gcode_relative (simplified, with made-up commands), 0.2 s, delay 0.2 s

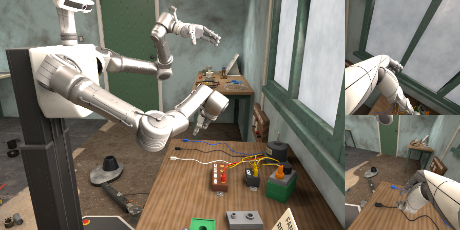R 577 52 100, -43 11 -90, 21 98 2, 8, tips 16 34 134, 17 68 136, 7 47 80, -11 43 71. L 626 104 513, 41 -77 -49, -89 -46 -3, 104, tips 9 10 133, 25 -112 135, 7 -113 135, -11 -113 131. Base. Camera 508 -1086 547, -3 95 -30, 100 3 -2

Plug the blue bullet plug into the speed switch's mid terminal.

T1 G91 G1 X0.7 Y37.3 Z-14.4 A1.2 B7.6 C-0.1 S7.2
